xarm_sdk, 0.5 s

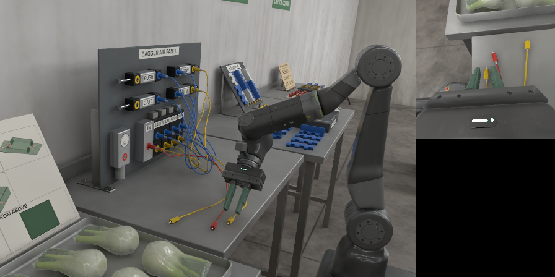R 395 181 44, 0 71 -71, 100 0 0, 24. Base. Camera 52 1123 538, 40 -87 -29, -90 -43 6
arm.set_servo_cartesian([395.5, 180.5, 44.3, 179.6, -45.1, 90.2])
arm.set_gripper_position(186)
base.move(0.0, 0.0, 0.0)

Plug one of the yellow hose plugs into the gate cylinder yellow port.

arm.set_servo_cartesian([397.6, 180.4, 45.0, 179.7, -45.1, 90.1])
base.move(0.2, 0.0, 0.0)
